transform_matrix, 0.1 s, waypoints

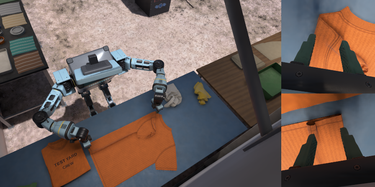R 549 -284 898, 0 -2 -100, -100 0 0, 44. L 547 345 898, 1 3 -100, 100 1 1, 44. Base. Camera 1119 -246 2323, -46 33 -83, 51 86 6
right matrix: 0.000 -1.000 0.005 0.549 -1.000 0.000 -0.018 -0.284 0.018 -0.005 -1.000 0.898; gripper: 0.044
left matrix: -0.009 1.000 0.005 0.547 1.000 0.008 0.029 0.345 0.029 0.006 -1.000 0.898; gripper: 0.044
base: 0.000 0.000 0.000

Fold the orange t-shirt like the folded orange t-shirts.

right matrix: 0.000 -1.000 -0.001 0.540 -0.998 0.000 -0.058 -0.272 0.058 0.001 -0.998 0.842
left matrix: -0.010 1.000 0.005 0.536 1.000 0.010 0.013 0.328 0.013 0.005 -1.000 0.842
base: 0.000 0.000 -0.001
